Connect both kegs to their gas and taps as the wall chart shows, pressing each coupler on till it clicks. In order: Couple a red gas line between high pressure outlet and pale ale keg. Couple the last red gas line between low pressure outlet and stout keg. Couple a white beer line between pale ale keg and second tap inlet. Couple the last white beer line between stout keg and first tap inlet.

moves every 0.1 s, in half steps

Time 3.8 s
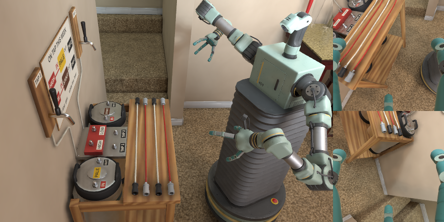C539 R565704659433557452428467561142t500418647i571541647m429541647e564631647 L572703456450562561565481573142t500582647i571459647m429459647e657709414

R503498499 L503498499
B502500498
B509501494
B518503488
B528505482
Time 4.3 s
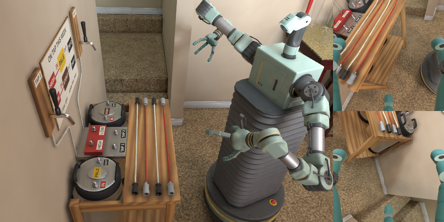C539 R564704659432557453429467563142t500418647i571541647m429541647e562631646 L567703456451562562567481572142t500582647i571459647m429459647e652709412

B537506477
B545506472
B551507467
B556507464
B559508462
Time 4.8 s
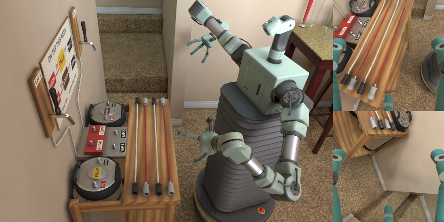C539 R555704655428557461437467570142t500418647i571541647m429541647e553631643 L535704453459562567574480564142t500582647i571459647m429459647e618709402

B561508461
B561508460
R504496501 B561508461
B558507463
B553507466
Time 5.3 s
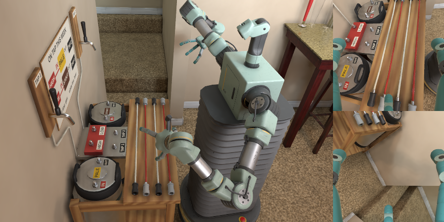C539 R544704653423557471447467578142t500418647i571541647m429541647e541631642 L496704455468562572582480553142t500582647i571459647m429459647e572709393

B547506469
B540506474
B532505479
B523504485
L506496500 B514502491
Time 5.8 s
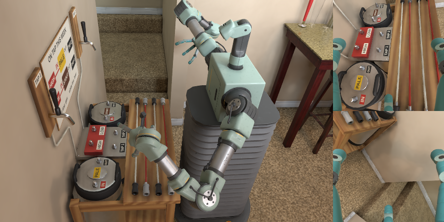C539 R538704652421557477453467582142t500418647i571541647m429541647e534631642 L475704459474562574586480547142t500582647i571459647m429459647e543709391

hold
hold
hold
hold
hold
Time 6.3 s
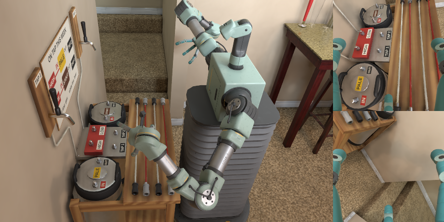C539 R538704653421557477453467582142t500418647i571541647m429541647e533631642 L475703460474562574586481547142t500582647i571459647m429459647e541709391

L498500498
E508498
E519495
E525494
hold
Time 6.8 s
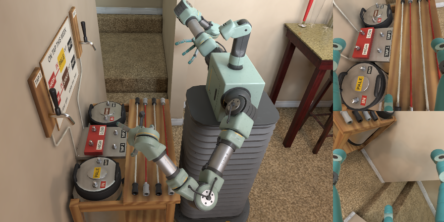C539 R538704653421557477453467582142t500418647i571541647m429541647e532631642 L475703460474562574586480547142t500582647i571459647m429459647e541709391

hold
hold
hold
hold
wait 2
R498486502501500492500t500506500i495497500m505497500 L498496500496496500500t500494500i495503500m505503500
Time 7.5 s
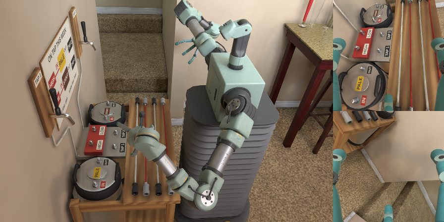C539 R538704653421557477453467582142t500418647i571541647m429541647e532631642 L475703460474562574586480547142t500582647i571459647m429459647e541709391

R490474505499502482500t500512500i490494500m510494500 L494494504494494500500t500488500i489506500m511506500
R477458506500502470500t500511500i490494500m510494500e426482441 L488490505490488499500t500488500i490506500m510506500
R468450506501504460500t500509499i491495499m509495499e411484423 L485490507486486499500t500491500i491505500m509505500
R462446501501504456500t500506500i491495500m509495500e400494411 L483488507484482499500t500494500i490506500m510506500
R458446497503506454500t500505500i490495500m510495500e397510404 L485488507484482499500t500495500i490506500m510506500
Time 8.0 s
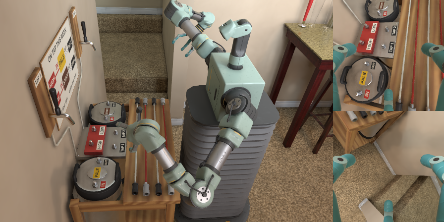C539 R532696654438575479448480583113t500434647i555532647m445532647e518628630 L471702461468568565581484556113t500566647i555468647m445468647e537706392

R455452489503508456500t500506500i490494500m510494500e401518401 L485490507486480499500t500495500i491506500m510506500
R451456484505508456500t500507500i490494500m510494500e407524397 L487490507488480501500t500494500i490506500m510506500
R451462478507508456500t500508500i490494500m510494500e413536398 L487490507488480501500t500493500i490506500m510506500
R450466474509508457500t500508500i490494500m510494500e417550396 L491490507488478501500t500492500i490505500m510506500
R450470468511510457500t500508500i490494500m510494500e426552392 L492490505490478499500t500491500i490506500m510506500
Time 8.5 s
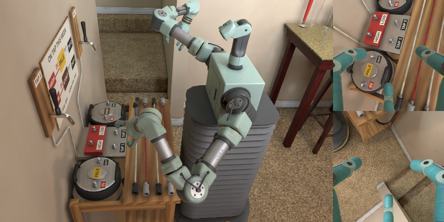C539 R522688650465593487449493586083t500445647i541523647m459523647e499634608 L468701462459574553571490569084t500556647i541477647m459477647e532702393

R450476464513510457500t500508500i490494500m510494500e434556391 L492492505490478501500t500491500i490506500m510506500
R453480461515510457500t500509500i489494500m511494500 L494494504492478499500t500491500i489506500m511506500
R455482457517510459500t500511500i489494500m511494500 L496494504492478499500t500490500i489506500m511506500
R459486453517510459500t500512500i489494500m511494500 L498496504492476499500t500488500i489506500m511506500
R463488451519510461500t500512500i490494500m510494500 L498498504492478499500t500488500i490506500m510505500
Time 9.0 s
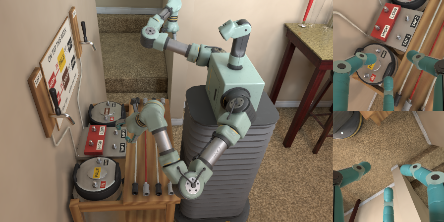C539 R512684642496600500455498589050t500460647i525515647m475515647e486648586 L466700463451577540558495581050t500540647i526485647m475485647e528698394

R470488450521510461500t500512500i495497500m505497500 L500500504494476500500t500487500i495503500m505503500
R474488448523508462500t500513500i496498500m504498500 L500500504494476500500t500487500i496502500m503502500
R480486446525508462500t500502500i496498499m504498499 L502504504494476498500t500497499i496502498m504503498
R484484447527508464500t500508497i487492494m513492494 L502504502494478498500t500491496i487508494m513508494e486476503
R492480449529508466500t500503499i499499499m501499499 L504506502496478498500t500497499i498501499m502501499e490468497
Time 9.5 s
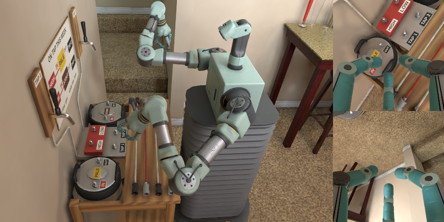C539 R508682631525595518459493591024t500473646i515509644m485509644e483666567 L465701463446580528543498590024t500526645i515491644m485492644e524694396

R496476450529508466500t500510497i492495496m508495496 L504508500496476498500t500489497i491505496m509505496e492464493
R504470450529508466500t500500502i506504503m494504503 L506510500496476498500t500486495i486508492m514508492e492464493
R508464448531508466500t500500501i500500501m500500501 L506512498494476498500t500503501i504498502m496498502e490464497
R514456449532508468500t500498502i507504503m493504503 L506512498494478496500t500506504i510494505m490494505e488464501
R518450447532510468500i504502501m496502501 L504512496494478496500m487492506e488466503
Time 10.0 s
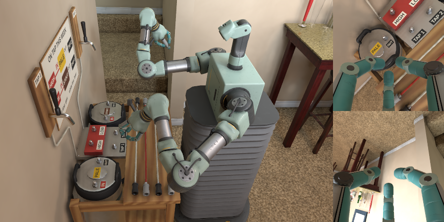C539 R509674620548579537462481590027t500476646i518510646m482510646e485679554 L466704462444582515527500596024t500523646i516491645m484491645e523686394

R522444445532512468500 L506514496494478496500e488466503
R526438442532512468500 L506514496494476498500e488464503
R533434436532514470500e514534469 L506514496492476497500e484464505
R537430430532516472500 L506514494492478497500e485464507
R540430423530522474500 L507514492492478495500e485464509
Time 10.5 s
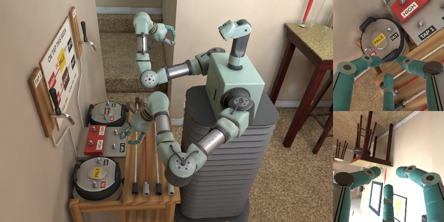C539 R516660606568556548465467588031t500476647i520512646m480511646e487687546 L467708461445583502510505599031t500524647i520488647m480488646e520678395

R542432415530524474500 L507514492492478495500e485462509
R543436405528528476500e514520471 L507514492492476497500e481464511
R543446397528530480500e511532493 L507516490492476497500e481466515
R540458391525534484500e508532503 L507514490492478497500e483466515
R538472386523536488500e507534509 L507514490492478497500e485464517
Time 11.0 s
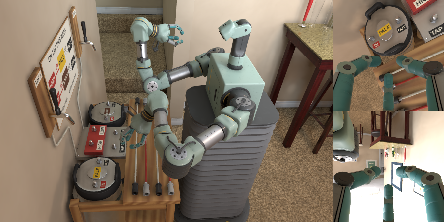C539 R525647584584534541477453585031t500476647i520512646m480511646e490692542 L468712458448584488493510599031t500524647i520488647m480488646e517670398

R533490382521540493500e507536511 L507514490490478499500e483464519
R529508382520540497500e507538517 L507514490490478499500e480466523
R518528383518542503500e509540519 L507514488490478499500e482466523
R512544393517540509500e511540519 L507514488490478499500e484468523
R504546418513532511500e507532521 L507510490492482499500e484474521
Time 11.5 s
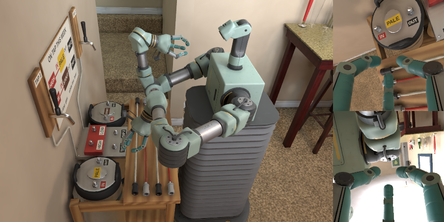C539 R530651557593530520502441580031t500476647i520511646m480511646e492700545 L469716455452583473477517596031t500524647i520488647m480488646e513662402

R502540444509524513500e490520580 L507506492494486500500e489482517
R501536464505518510500e478506633 L506504496496490500500e491488513
R498536472505516510500e477492649 L504504496496492500500
R498542474505514510500e487486629 L504504498494492500500e491488513
R492558465509518515500e492468634 L504506494494488500500e491482519
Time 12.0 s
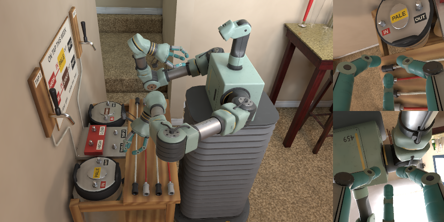C539 R528661548593536511516437576031t500476647i520511646m480511646e489702567 L470717453454582467469521593031t500524647i520488647m480488646e512658405

R485580457513520521500e496450646 L507510490492482501500
R477602462516522527500e499432652 L509514489490480501500e480476533
R470614474518520531500e504422635 L509514489490478501500e482474533
R465618491518516533500e508418615 L509514489490478501500e481470537
R462618503520512533500e509416593 L511514489490478501500e481476539
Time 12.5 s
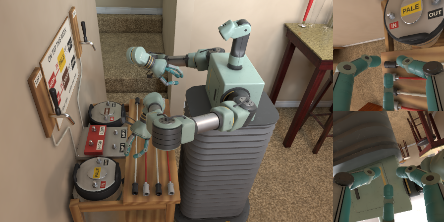C539 R522684542585553505538434564031t500476647i520511646m480511646e489690595 L471721450460579454455527585031t500524647i520488647m480488646e508652411

R461616517522508532500e511418575 L511516489490478501500e479482543
R460614527524506532500e510428555 L511516489490478501500e479486543
R459612537524502532500 L511518489490478501500e479496541
R459608545526498532500 L511518489490478501500e481502535
R458606553528494530500 L513518491490478501500e481504537
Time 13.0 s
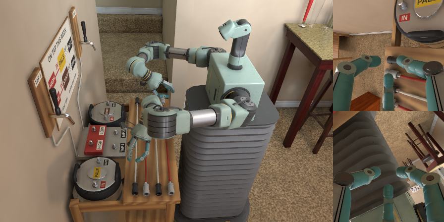C539 R512710549571569514555434551031t500476647i520511646m480511646e491677607 L473725447468575442442532575031t500524647i520488647m480488646e504649419

R460600559530492530500 L513520491490478503500e481502539
R461596565532490530500 L515520491490480503500
R461588567534488531500 L515522493490480503500
R461582567536486529500 L517524493490478501500
R461572563536486529500 L517526493490478501500
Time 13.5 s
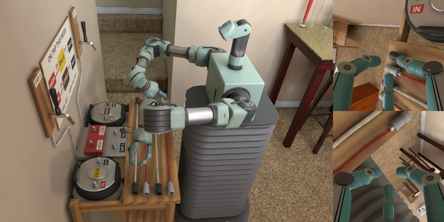C539 R502730564553576537565435540031t500476647i520511646m480511646e492674608 L476730445477570432430537561031t500524647i520488647m480488646e500651426

R464564558536484529500 L517528493490478501500
R464556554534482529500 L517528493490478503500
R465550546534482529500e483484461 L518530495490478503500
R463544541534482529500e481484455 L520532495490478503500
R462536533532482530500 L522534496492478501500e486530533
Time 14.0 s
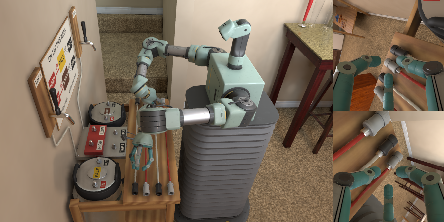C539 R493742575531572562573440532031t500476647i520511646m480511646e489671602 L480737444487564424421539546031t500524647i520488647m480488646e497657432

R462532525530482530500 L522538496492478501500
R461526517528480532500 L524538496492478501500
R461524509528480532500e481498434 L526540496492478501500
R464518503524482532500e483494435 L526540496494478502500
R466512496520484530500e486498441 L522536496494480502500e498532504
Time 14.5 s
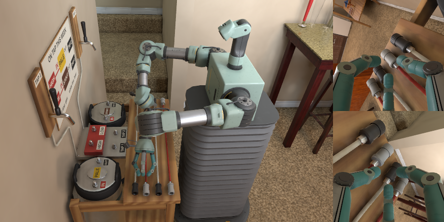C539 R483748579506562578582452532031t500476647i520511646m480511646e485670590 L485746443500559419414541530031t500524647i520488647m480488646e495665437

R474508494512486525500e492504465 L518528497496484502500e497534510
R482506493509490519500e494506470 L514520499496490502500
R492504497505494510500 L510512501
R496500498
L504500498500498500500
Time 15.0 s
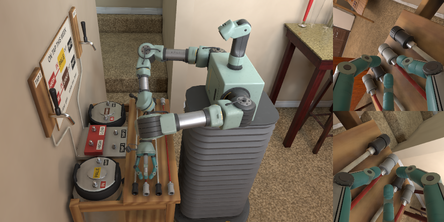C539 R480749578495557582584459534031t500476647i520511646m480511646e484670584 L487750443504557418412541524031t500524647i520488647m480488646e494670438

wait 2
L502496500
hold
R504496500
L504494500
R504496502
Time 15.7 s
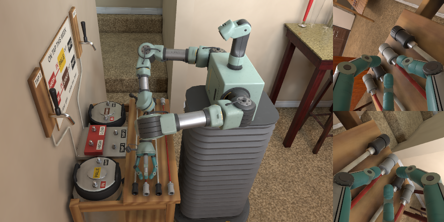C539 R480749578495557582584459534031t500476647i520511646m480511646e484670584 L488749443505557418412541523031t500524647i520488647m480488646e494670438

hold
L502496500
hold
hold
R502512506 L500512494
R499526514500502502500 L499528488
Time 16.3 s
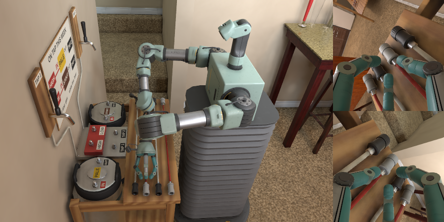C539 R480750579495557582584459534031t500476647i520511646m480511646e484670584 L488750442505557418412541523031t500524647i520488647m480488646e494670438

R499536520 L499538482
R499534520 L501536482
R501528514 L503528486
R501522510500500500500 L503520490
L502512494
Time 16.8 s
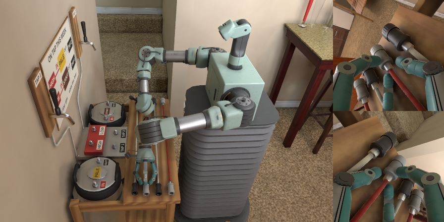C539 R479756582495557582585460533029t500479646i520511646m481512646e485675586 L487756440505557418411540523029t500522646i520488647m480488646e495675437

hold
Rt500503501i496498500m502497501 Lt500497501i496503500m503503501
hold
Rt500503501i499499500m502497500 L506506496t500497501i499500500
Rt500503501i500500499m503496500 Lt500497501m503504500
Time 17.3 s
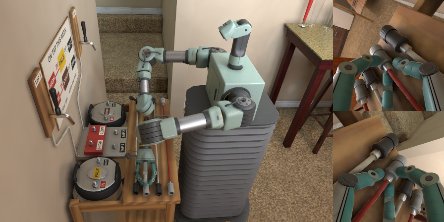C539 R479757582495557582585460533023t500484646i520511647m485511646e485676586 L487757439505557418411540523023t500516646i520489647m485489647e495676437

Rt500503501m503496500 Lt500496501i499500499m504504500
Rt500503501 Lt500496501m504504500
Rt500504500i500501500m503497500 Lt500496501m499501500
R504502502t500504498i494497498m505496497 Lt500496498i493503498m505505497
Rt500512493i482490492m516489490 Lt500487493i481510491m517512489
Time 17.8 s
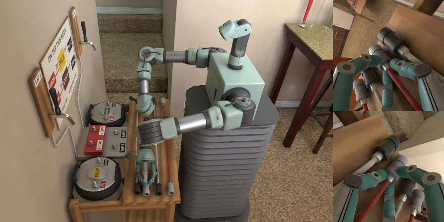C539 R479757582495557582585459533018t500488646i521512646m488509646e485676586 L487757439505557418412541523018t500512647i521488647m488491647e495676437

Rt500520488i472484484m525484481 Lt500480487i471516483m527517481
Rt500522487i470483482m527483479 Lt500478486i469518480m529518478
Rt500521487i471484482 Lt500478486
hold
hold
R500476498 L502476498
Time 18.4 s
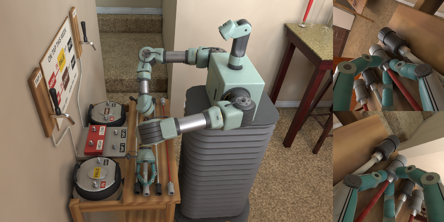C539 R479757582495557582585459533015t500489645i520510645m489508646e485676585 L487757439505557418412541523015t500511646i520490646m489492646e495676437

R496450494496502500500 L498452494504500500500
R487422483488508505500 L493424485512492507500
R480410472477514508500t500519489i476488486m523484483 L488412477521484514500t500484491i478511488m521515485
R473412462469520514500t500514492i481491490m518487488 L484414471529478520500t500485491i479510489m520514486
R469422456465520516500 L480426470532476522500
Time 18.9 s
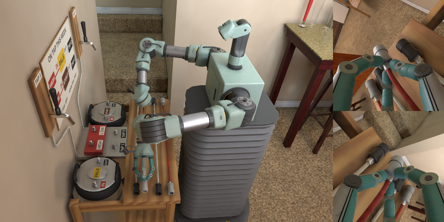C539 R476743578498565576589466532014t500489645i518509645m489508646e485664590 L485744436507565424408533520014t500511646i518492646m489491646e498664426

R465434451465522516500 L478440470532474522500e549470405
R462444447465522516500 L476450470532474522500
R460454445465522516500 L474456470532474522500
R458460441465522516500e503506512 L472462472532474522500
R458464439463522515500e501512508 L472466474532474522500
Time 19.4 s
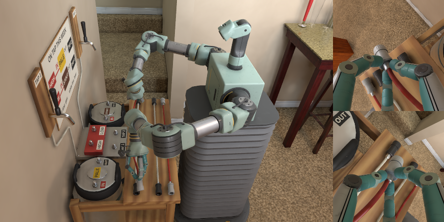C539 R467732566500583556596484523014t500489645i518509645m489508646e487659596 L480733430507583444401513507014t500511646i518492646m489491646e510659407

R458466437463522515500e500518504 L472470476532474522500
R456470437463522515500 L470474478532474522500
R457474435465522516500 L469476480532474522500
R455478431465522516500 L467480482532474522500
R455480429465522516500 L467482484532474522500
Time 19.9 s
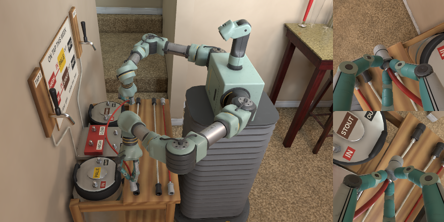C539 R457727551498595532600500508014t500489645i518509645m489508646e487663596 L473729426501594467401497489014t500511646i518492646m489491646e520662395

R451482426463522517500 L463486485532474522500
R451486426463522517500 L461486489532474522500
R449488422463522517500 L458488493532474522500
R448490420463520515500t500517491i478489488m521486485 L456490497532474522500
R444492416463520515500t500516491i480489488m520487486 L454494501532474524500
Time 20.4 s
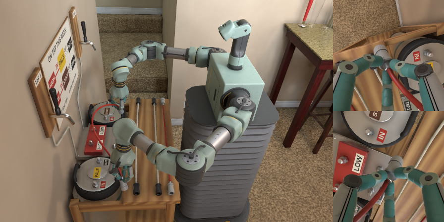C539 R446724533489599506599511490014t500489645i518509645m489508646e485670591 L463727424489599490406486467014t500511646i518492646m489491646e527668388

R442494414463522515500 L450496504532474524500
R438498409465522518500t500518490i477488487m522485484 L443498508532474524500
R434500407465522518500t500520488i474487484m525484481 L437500514532474522500
R429504405465522518500t500521487i473486483m526483480e495552425 L428502523532476522500
R427506405465520516500e498550418 L424506531530476522500
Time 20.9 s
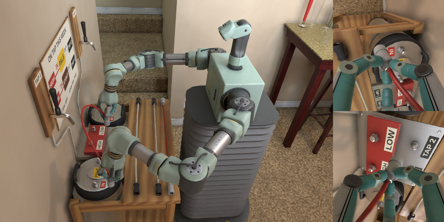C539 R432724512477596482594517470013t500489645i518509645m489508646e484680580 L450727426472596510418482446014t500511646i519492646m489491646e529675388

R428508411471516514500e500536414 L421508534525480518500t500483490i477511487m521515485
R433510423479512511500e500510414 L425508535517486513500t500481489i475512485m524516483
R446508440 L438506532509492509500t500483490i476511486m522515484
R461504459 L454504527t500485492i479510489m520514487
R480498476 L475500518
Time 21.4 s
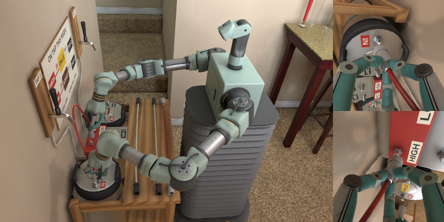C539 R417727495470591471590517460013t500489645i518509645m490508646e484682563 L434729433462591519425483436014t500511646i519492646m490491646e521681394

Rt500518489i476488485m523484483
R500496500t500514492i481490489m518487487 Lm520514486
R504496502498500502500
L502496502
hold
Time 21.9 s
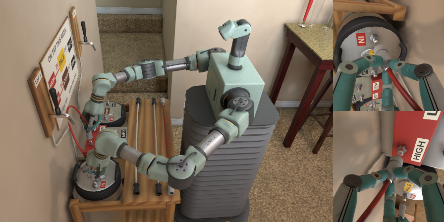C539 R416727494469591471590518460014t500489645i518509645m489508646e484682561 L432729434462591519426482436014t500511646i519492646m490491646e520681396

hold
hold
hold
R504496504
L504496504
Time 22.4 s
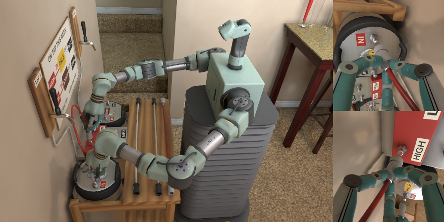C539 R416727494469590471590518460014t500489645i518509645m489508646e484682561 L432729434462591519426482436014t500511646i519492646m490491646e520681396

hold
hold
hold
hold
hold
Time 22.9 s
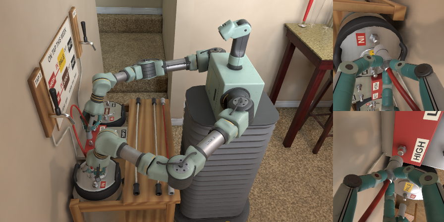C539 R416727494469590471590518460014t500489645i518509645m489508646e484682561 L432729434462591519426482436014t500511646i519492646m490491646e520681396

hold
hold
R504510504504500498500 L502508500498500498500
R502522504506500498500 L502518500496500498500
R502530502 L502526500
R502528502 L502524502
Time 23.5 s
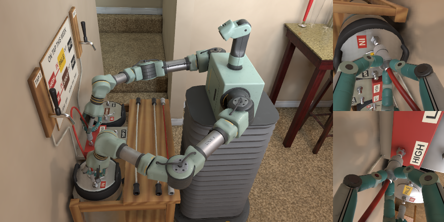C539 R416730494470592473590518461014t500489645i518509645m489508646e484683559 L432732434463591518425482436014t500511646i519492646m490491646e520682396

R504524502 L502524502
R504522502500502500500 L502522502
R504522504 L504522502
R504522502 L502522502
R504524502 L502524502
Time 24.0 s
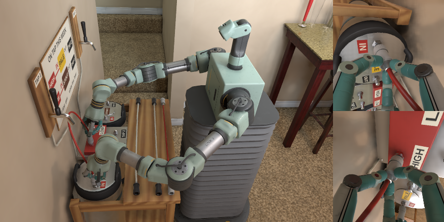C539 R416735494470592473590518460014t500488646i518509645m489508646e485686558 L432737433463591517425482436014t500511646i518492646m490492646e520685397

R502530502t500517490i478489487m521486485 L502530502t500482490i476511486m522515484
R500532502t500519489i476488486m524485483 L502532502t500480488i473513484m525517481
R500534504t500521487i473487483m526484480 L502534500t500478486i471514481m527518478
R500534504 L500534500i472514482
R500526504 L498526500
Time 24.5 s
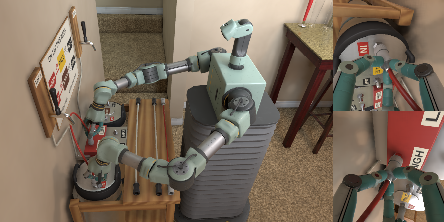C539 R416737494469591473590518460013t500488645i517508645m489507645e486687558 L432739434462591518426481436013t500511646i518493645m489492646e520687397

R500516504 L500514500
R500504504 L500504500
R500496502 L500496500
R500490502 L502488500498500498500
R502488502 L502488502
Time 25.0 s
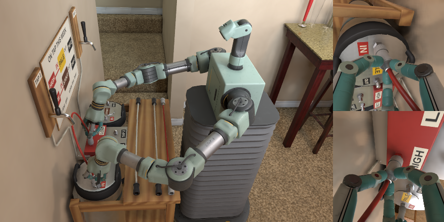C539 R416737494470592473590517460013t500489645i517509645m489508645e485687558 L432739434463591518425482436013t500511646i518492646m489492646e520686397

L502488502
hold
hold
hold
hold
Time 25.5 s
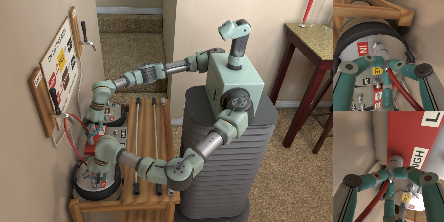C539 R416737494471592474590517460013t500489645i518509645m490508645e485686558 L432739433464592517425482436014t500511646i518492646m490492646e520685397

hold
R504492502 L504492502m527518479
R504494502t500514491i479489487m519487486 L504494502t500485491i477511487m520514485
Rt500501498i491496496m504495496 L504492502t500499497i490504495m505505495
R506488504t500490501i501502501m492502501 L506488500t500511500i500497500m492498500
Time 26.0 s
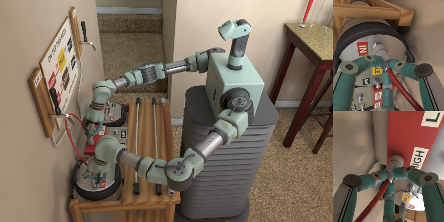C539 R416737494470592474590518460014t500488645i518509645m489508646e485686558 L432739433463591517425482436015t500512646i518492646m489492646e520686397

R517478515t500488501i503503501m490504501 L522476496t500512501i502496501m490497501
R534464531500498500500t500488501i503504501m490505501 L543462489t500512502i502496501m490496501
R560460554502498498500t500495501i502502501m494503501 L573456487494504496500t500505501m494497501
R579456570506496496500m498501500 L595450489489508491500t500501500m498499500
R593460579515490493500t500501500 L605454495481516487500
